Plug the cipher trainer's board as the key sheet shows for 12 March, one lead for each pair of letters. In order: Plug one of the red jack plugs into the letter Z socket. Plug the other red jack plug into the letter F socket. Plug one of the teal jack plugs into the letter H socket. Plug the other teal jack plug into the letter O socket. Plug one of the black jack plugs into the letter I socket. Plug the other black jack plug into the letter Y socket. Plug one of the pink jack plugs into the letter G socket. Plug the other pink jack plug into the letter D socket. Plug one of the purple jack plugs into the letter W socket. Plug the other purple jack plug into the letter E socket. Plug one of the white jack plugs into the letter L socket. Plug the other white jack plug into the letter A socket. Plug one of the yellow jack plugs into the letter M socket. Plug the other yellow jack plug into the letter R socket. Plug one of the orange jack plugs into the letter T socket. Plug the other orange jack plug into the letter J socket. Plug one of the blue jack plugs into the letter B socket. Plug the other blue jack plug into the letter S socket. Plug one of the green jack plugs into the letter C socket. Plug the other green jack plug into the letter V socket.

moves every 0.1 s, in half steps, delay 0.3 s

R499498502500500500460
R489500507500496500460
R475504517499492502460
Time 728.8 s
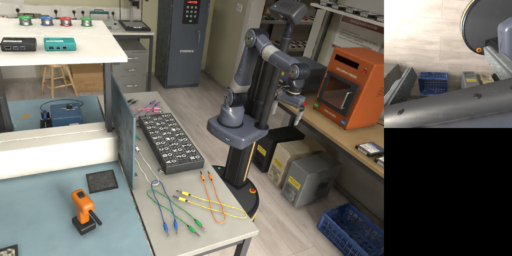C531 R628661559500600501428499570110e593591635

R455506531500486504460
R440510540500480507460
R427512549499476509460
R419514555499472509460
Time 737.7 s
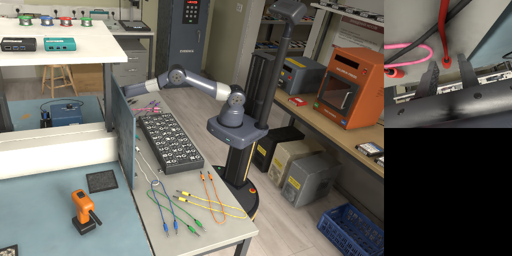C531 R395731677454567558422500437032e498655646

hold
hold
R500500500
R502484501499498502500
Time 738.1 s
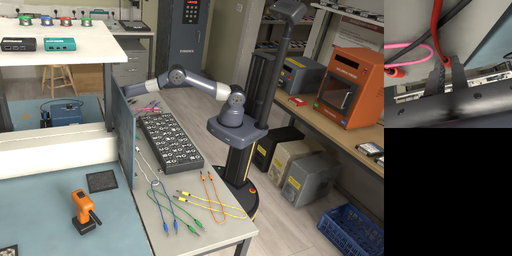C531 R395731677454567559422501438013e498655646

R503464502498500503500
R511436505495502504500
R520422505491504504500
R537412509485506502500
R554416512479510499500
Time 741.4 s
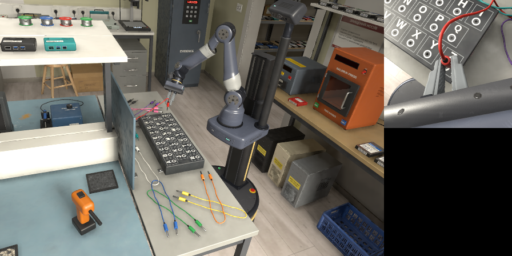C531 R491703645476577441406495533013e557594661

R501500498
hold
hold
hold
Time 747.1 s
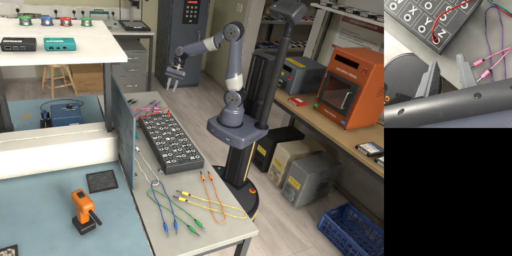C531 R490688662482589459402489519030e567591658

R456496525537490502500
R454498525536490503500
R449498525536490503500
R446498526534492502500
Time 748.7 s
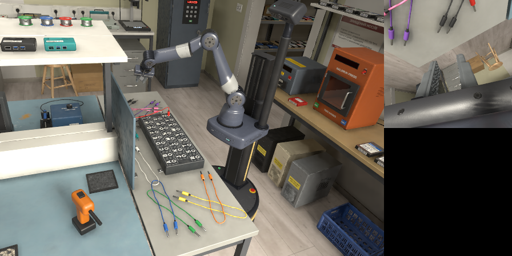C531 R442687681472581552405485473030e535604650

R437570487527486502500
R449584487520488498500
R466588491515490495500
R480582495510492495500
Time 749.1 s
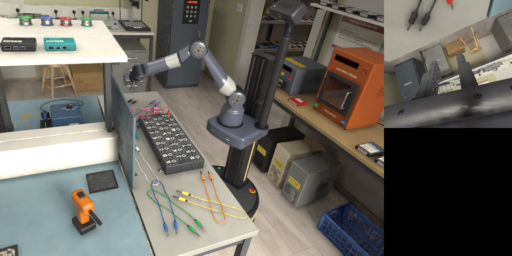C531 R424696680462564567409489460030e521616646

R490568496506496494500
R497552498
R500530500499500497500
R502510501
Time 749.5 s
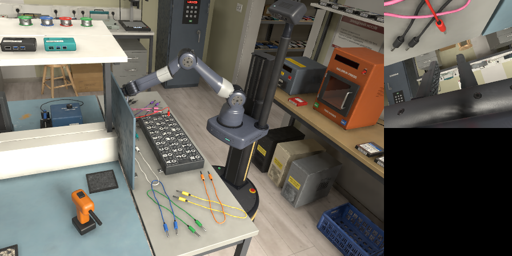C531 R416712678459557571412497453030e509631643

hold
hold
hold
hold
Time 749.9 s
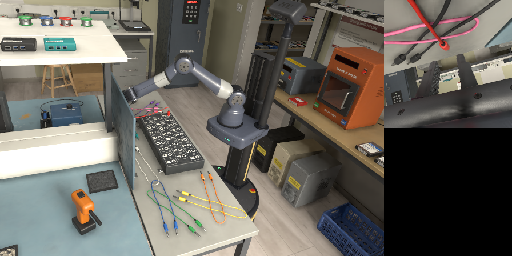C531 R415722677461558572412500452030e506637642

R504496500
hold
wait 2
R493514515497498498500
R486530527493498496500
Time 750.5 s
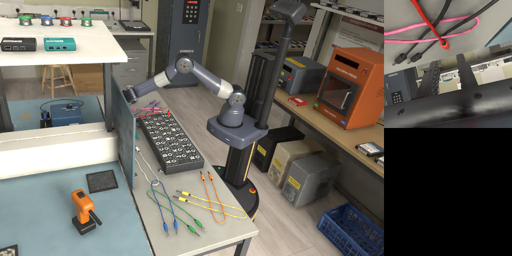C531 R415721677461558571412500452030e506636642

R485536531
R488534523497500498500
R493526515
R497516508
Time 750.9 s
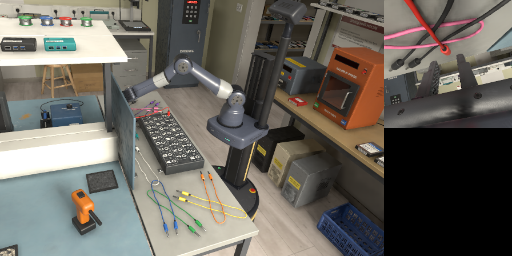C531 R413726681461561569413500451030e505638644

R500506504
R501504503
hold
hold
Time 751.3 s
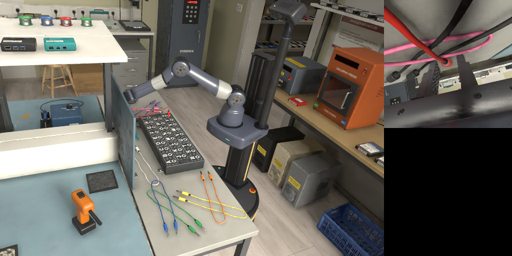C531 R412730684462562569413500451030e502643646

R502504501500500500471
hold
hold
hold
hold
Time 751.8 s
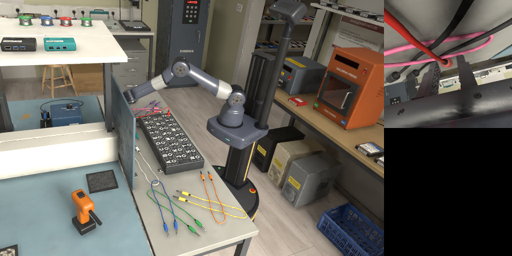C531 R412731684462561569413501451025e502644646

hold
R500494500
R500476500498498503500
R506450499496500507500
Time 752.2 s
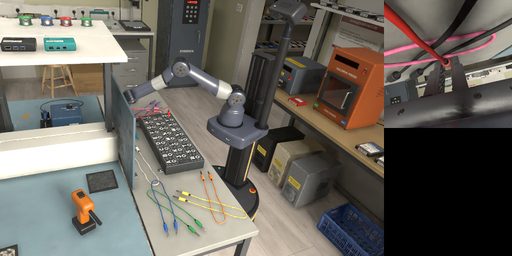C531 R412731684462561569413501451013e502644646

R512426496495502508500
R519414488491502506500
R530404481486504508500
R543408473480506509500
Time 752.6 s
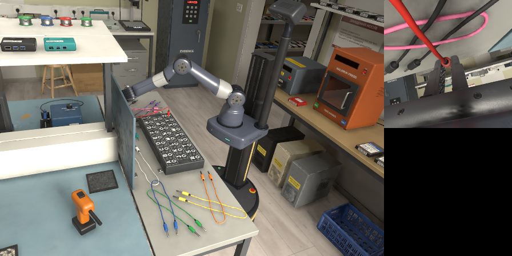C531 R412724684460561568413497451013e504640647

R554418466474506507500
R564432457469506504500
R569446453464508501500
R572460448462508500500
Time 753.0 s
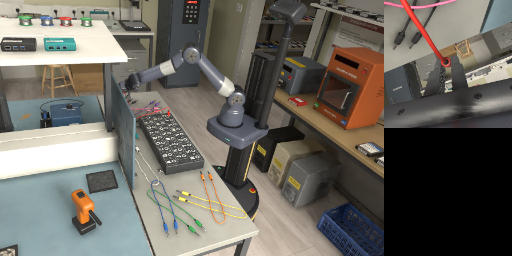C531 R419705679457566562412486455013e515623646

R572474448462508500500
R569484446463508498500
R567488445462508497500
R564494443462508497500
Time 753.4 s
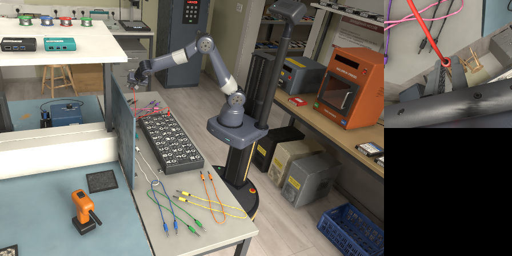C531 R434694668458579545410473465013e531608647

R562498442462510497500
R558502442463510496500
R556502441463508496500
R553502437463508496500
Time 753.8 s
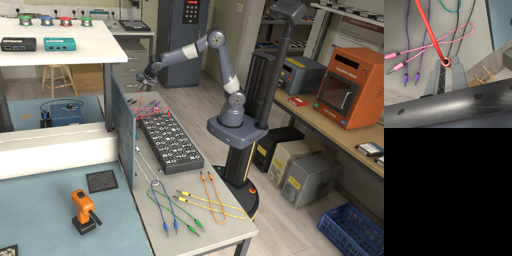C531 R448692656461589524408465480013e544599647

R551502433463510496500
R547502432464510494500
R543500430464510494500
R542502429464510494500
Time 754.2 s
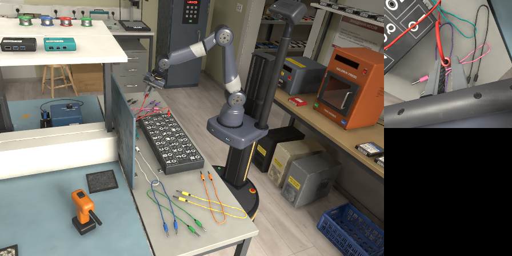C531 R459692642464593501407464497013e553595648

R538504427462510493500
R536506423463510491500
R535508421464510489500
R534512420465510488500
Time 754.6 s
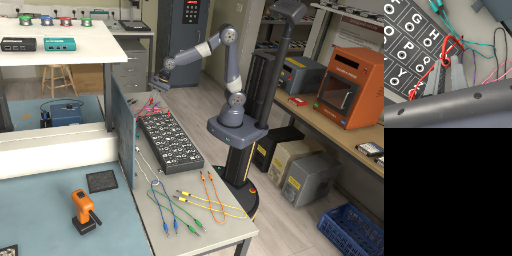C531 R468693626466592479406469514013e559593648

R531520420466510486500
R528528425470510484500
R523538432476508482500
R517540450484508483500
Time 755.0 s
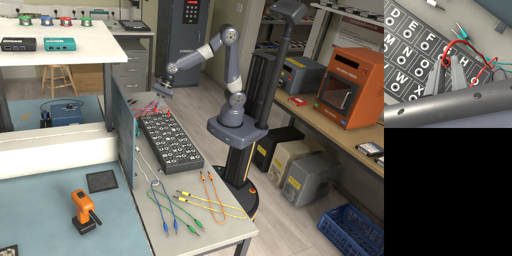C531 R474694611470587461406479527013e559593646

R511538474491504488500
R506528490496502491500
hold
hold
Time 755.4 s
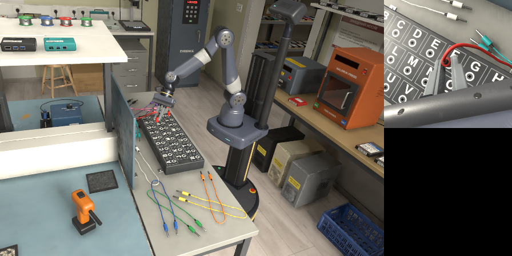C531 R479702597476582448407496536013e553596642

hold
hold
R500506500502500501500
R501512498
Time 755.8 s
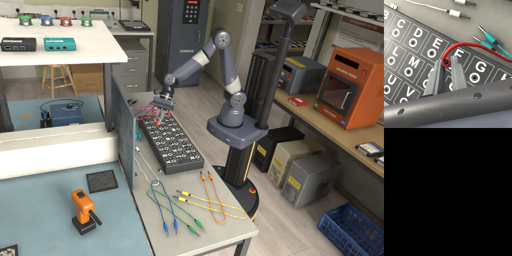C531 R480706595479582447407501537013e549597641

R503512499502500501500
R502510501
R501512503
R499514502
R500514500
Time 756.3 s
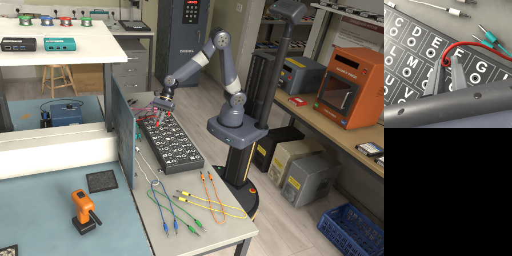C531 R480707595479582447407500537013e548598641

R500514500
hold
hold
R502500501
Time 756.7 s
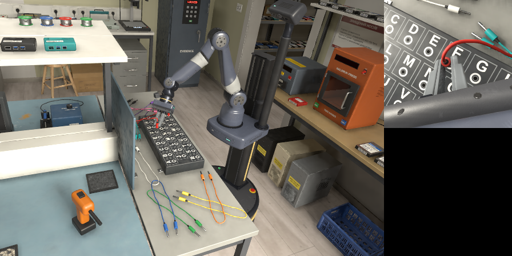C531 R480711595479582447407500537013e546599640

hold
hold
R500508500
R500518500
